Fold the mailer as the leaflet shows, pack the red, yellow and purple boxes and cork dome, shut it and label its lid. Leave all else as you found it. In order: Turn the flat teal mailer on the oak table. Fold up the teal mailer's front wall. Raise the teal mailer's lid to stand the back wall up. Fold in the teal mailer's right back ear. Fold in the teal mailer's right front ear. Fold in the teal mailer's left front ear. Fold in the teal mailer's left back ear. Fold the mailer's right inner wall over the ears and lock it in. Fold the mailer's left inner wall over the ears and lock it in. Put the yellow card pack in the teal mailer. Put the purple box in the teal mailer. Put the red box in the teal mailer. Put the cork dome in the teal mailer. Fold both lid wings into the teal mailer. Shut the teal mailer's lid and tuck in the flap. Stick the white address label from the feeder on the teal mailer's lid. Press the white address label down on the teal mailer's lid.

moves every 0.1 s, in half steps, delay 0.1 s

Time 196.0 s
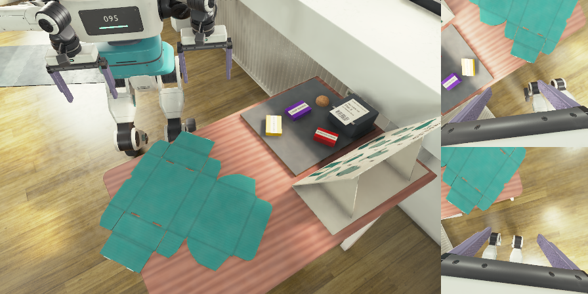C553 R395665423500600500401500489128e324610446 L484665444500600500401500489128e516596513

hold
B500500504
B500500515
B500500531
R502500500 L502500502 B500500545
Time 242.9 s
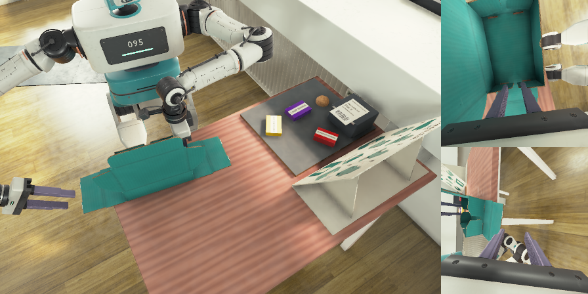C553 R371723364572565525440576476056e302660416 L464702396500600499464501593028e524632441

R531516512e502504498
R535500511
R525476507
R516456504
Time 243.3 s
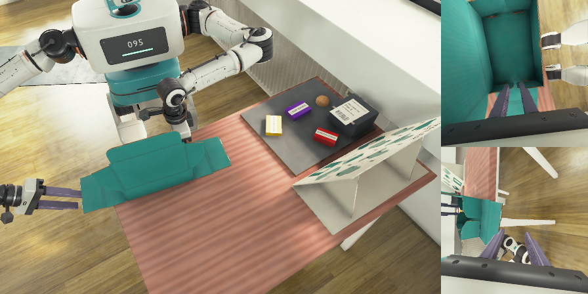C553 R377727366572565524440576476056e302661416 L464702395500600499465501593028e524632441

R514450504
R516452504
R523450507
R533444510
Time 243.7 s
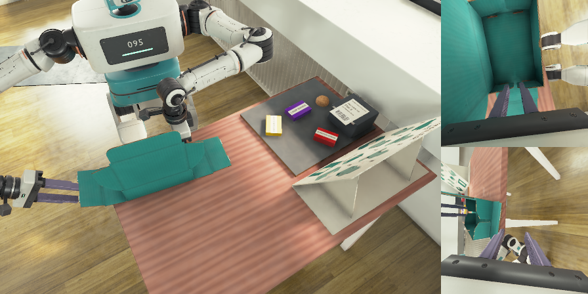C553 R380716367572565524439576476056e301657417 L464702395500600499465501593028e524632441

R541444513496498514500
R546444516490498529500
R552450519485500540500
R554456519482500548500
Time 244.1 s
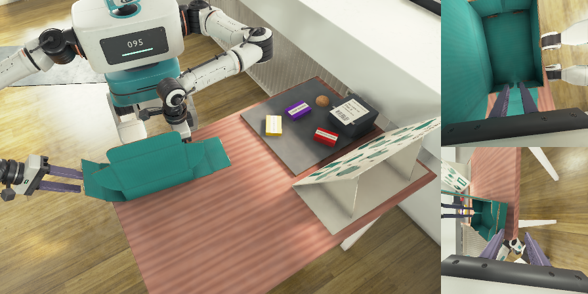C553 R388704370565573522432568473056e301654416 L464702395500600499465501593028e524632441

R556464519482500548500e559486433
R558474520484500544500e576482425
R562484522486500543500
R564494522487500541500
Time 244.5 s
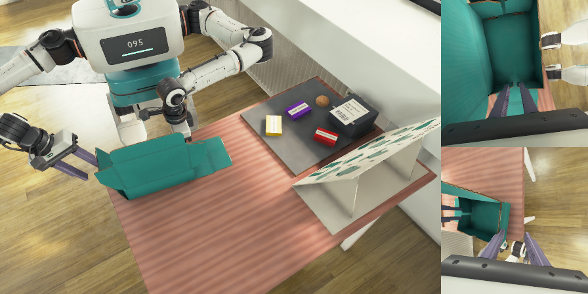C553 R399695375535593510413536467055e312651403 L464702395500600499465501593029e524632441

R560504520485498534500 L497530510
R550516517488500529500
R535526513493500521500 L498506500502500502500
R521530509494500515500 L498498500
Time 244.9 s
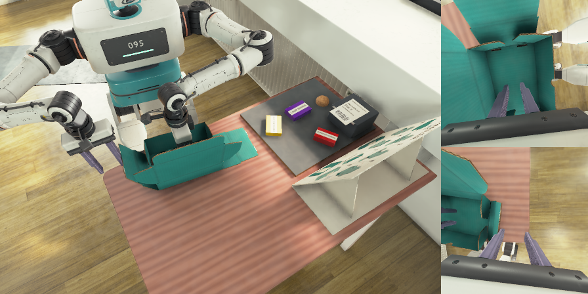C553 R411695379508600500407508464056e334648390 L464706396501600500464500593031e524634441

R511522506497500510500
hold
hold
hold
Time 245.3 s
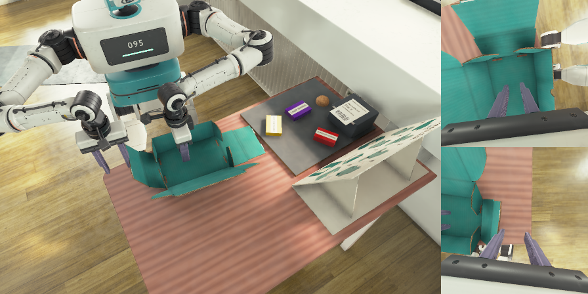C553 R414698380500600497407499464055e341648387 L464706396500600500464500593031e524634441

hold
R504512502506498487460 L510478501500500500529
R507516505512498473460 L520454505500500500540
R509516505515500462460 L535440509500498500540
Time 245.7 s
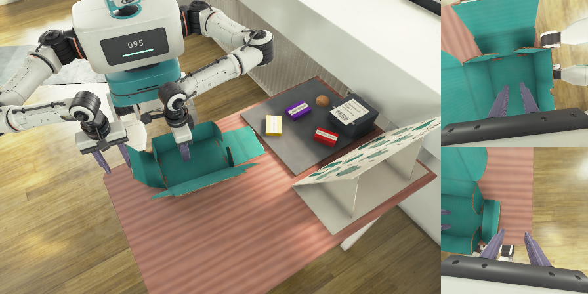C553 R414699380505600499407504464056e338649388 L465704396500600500464500593031e524633442

R512514504518500454500 L553438515500498500540
R510512501521500450460 L570452521500498500540
R510510501521498450478 L579472526502500500540e549488557
R510508501521498450500 L587488529502500500540
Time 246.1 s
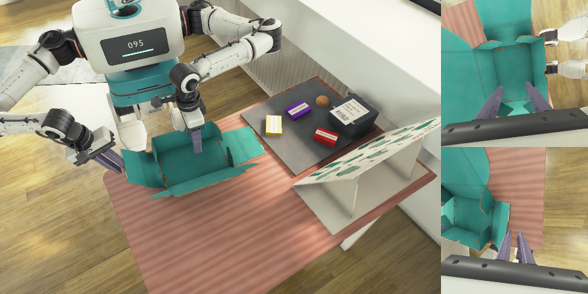C553 R417702381536592512414538466016e323656396 L476692399500600500463500593071e532629450

R508506501518500452500 L587496527500500498540
R506504499515502462500 L570502523500500498540
R504504499512500471500e477508523 L550502517502500500525
R502502498506500485500 L527502508
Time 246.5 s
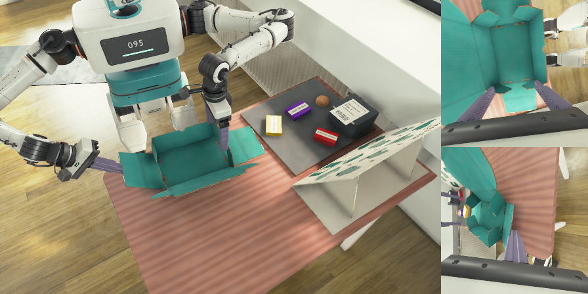C553 R418703381565572523433569473000e312662406 L493690405500600500463500593111e542630462

L508502503500500498500
hold
L500500500
hold
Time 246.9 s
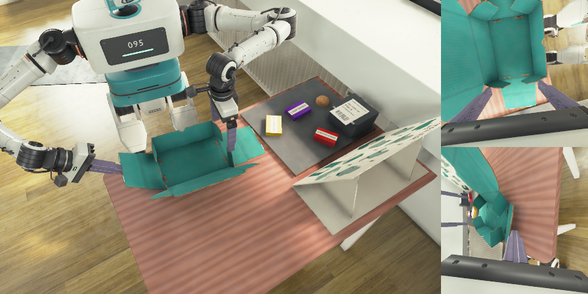C553 R419704381570567525438574475000e310662407 L497690406500600500463500593128e543630465

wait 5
R500500502
hold
R498500502
hold
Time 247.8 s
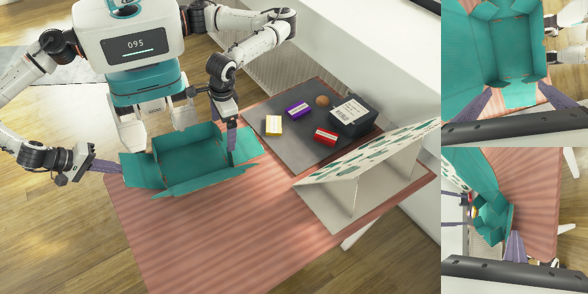C553 R419704381570567525437574475000e310662407 L497690406500600500463500593128e543630465

hold
L500516500
L500532500500500500490
L500536502
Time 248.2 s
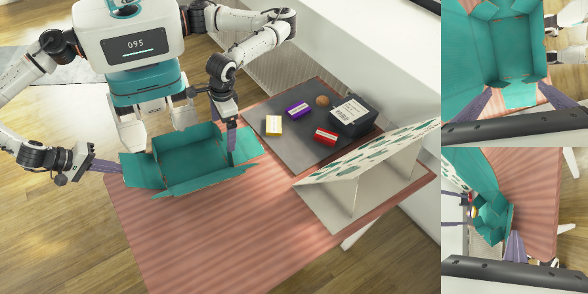C553 R418704381570567525437574475000e310662408 L497691406500600500463500593128e543630464

L500530500500500500472
L500524502
L495520505500500500481
L495524507
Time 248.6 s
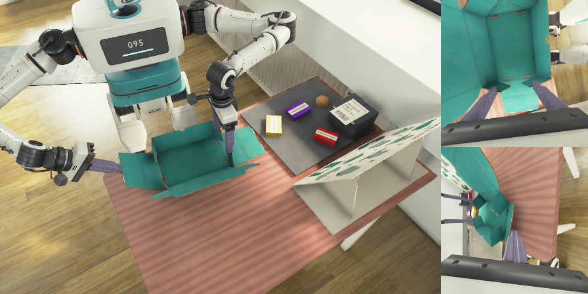C553 R418703381570567525437574475000e310662408 L497697406501600500463501593100e544633465

L495522505502500502485
L495526507
L495526507504500502492
L493532507e499506496
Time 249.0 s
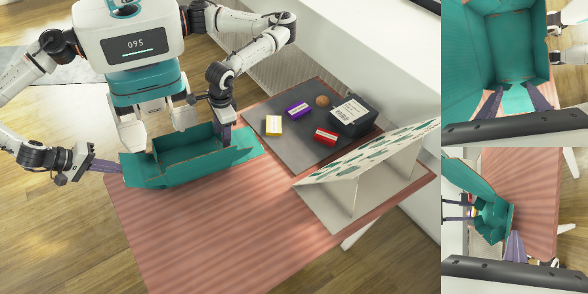C553 R418704381570567525438574475000e310662408 L496699407501600498463502593065e544634465

L493532507
L493538507
L491544507
L491546507
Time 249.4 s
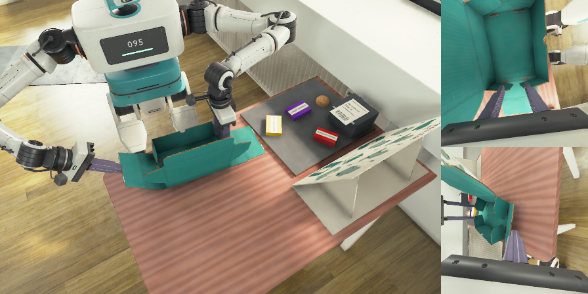C553 R418704381570567525438574475000e310662408 L496699407501600498463502593055e544633465

L493548509
hold
hold
L495524507
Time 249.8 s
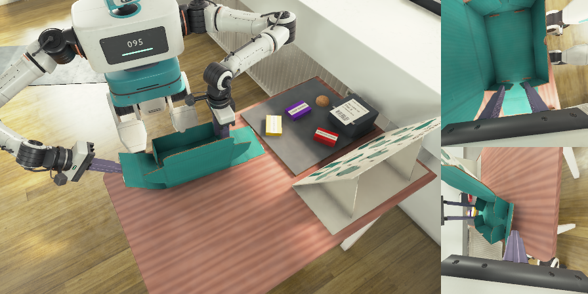C553 R418704381570567525438574475000e310662408 L495700407502600498463503593054e544634465

L497502506505502505531
L500486502
L504474497502500502540
L507472493500500500540
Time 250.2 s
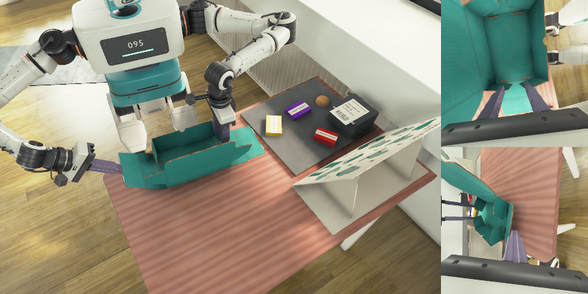C553 R418704381570567525437574475000e310662408 L495697407500600500464500593057e544633464

L505480493500500500540
L502490496500500500540
L500498498500500500533
hold
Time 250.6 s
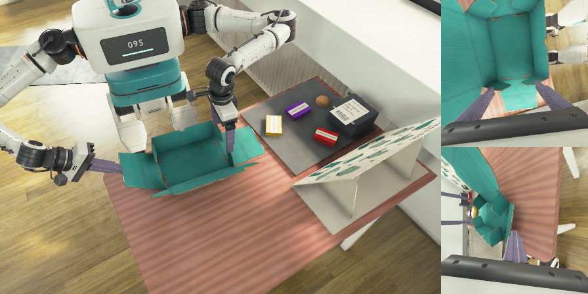C553 R418703381570567525437574475000e310662408 L496694406500600500464500593124e543632464

hold
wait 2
L499512504
L499524506
L501526504
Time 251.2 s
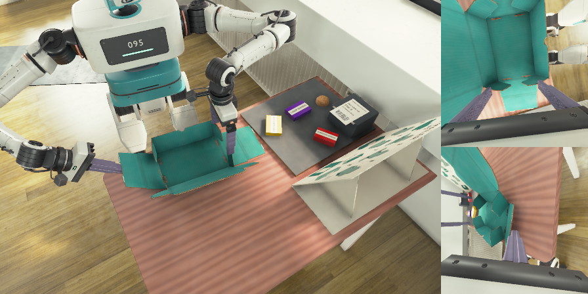C553 R418704381570567525437574475000e310662408 L496695406500600500464500593128e543632464

L500522502
L498518502
L498520504502500502486
L493524505e500504500
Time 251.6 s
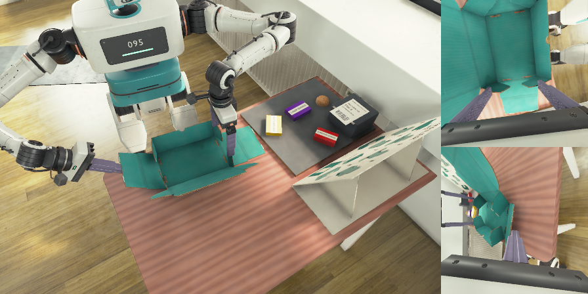C553 R418703381570567525438574475000e310662408 L496698407501600499463501593128e544634465

L491530507504500501467e499506496
L489534507504500501500e497512492
L489536507506500503471e499512494
L489540505
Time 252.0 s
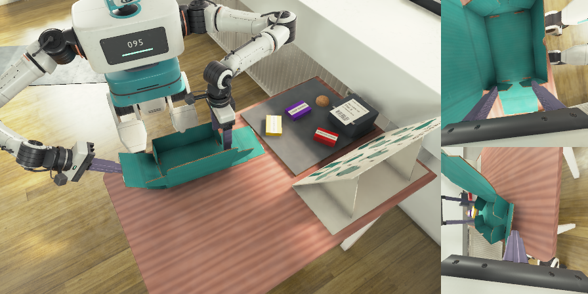C553 R418703381570567525438574475000e310662408 L495698407502600498463503593094e544633465

L492536503504502502486
L493542505
L496538503504500502500
hold
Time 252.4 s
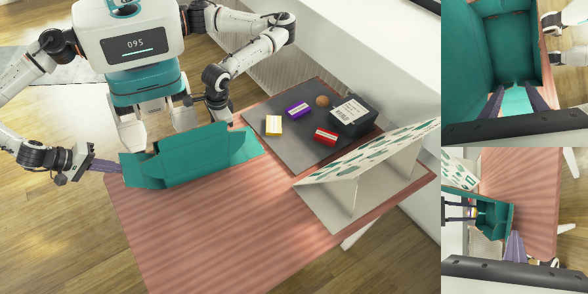C553 R418703381570567525438574475000e310662408 L494701407501600498463502593058e543634464

hold
hold
R518486504494500511500
R531472510491498523520
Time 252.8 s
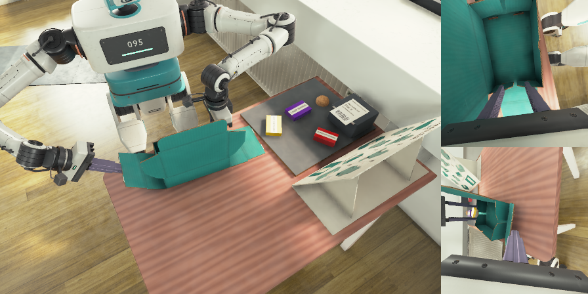C553 R418703381570567525438574475000e310662408 L493701407501600498463502593057e543634463

R539468513487498537500
R539472513482500546540
R542474516480500548540
R546480516482500544540
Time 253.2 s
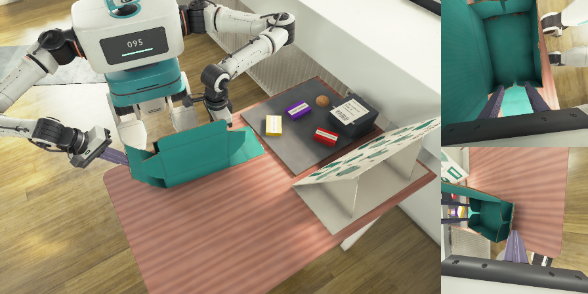C553 R425697384550585518422553468008e323657396 L493701407501600498463502593057e543634463

R552486519484500542526
R556492519485500540500
R554504519485500534500
R548518516488500527500
